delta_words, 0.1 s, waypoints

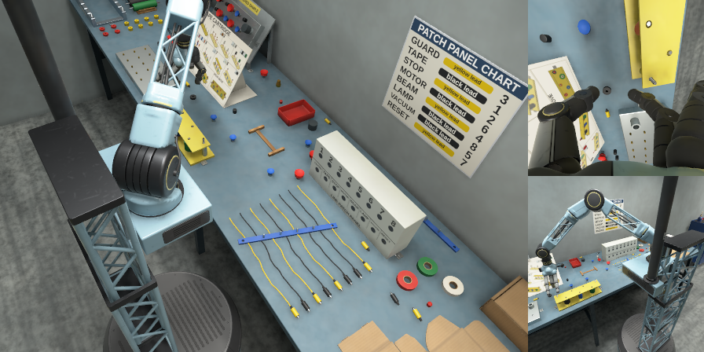R -266 1075 1453, -1 100 0, -94 -1 -33, 49, tips 0 -41 177, 30 125 157, 0 31 178, -30 124 157. Base. Camera 1228, 5 76 65, 100 -6 0

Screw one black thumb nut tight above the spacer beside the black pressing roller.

R right 1 down 21 away 32 ccw 1 close 5t500505500i500499500m500499500r500500500 B500500500
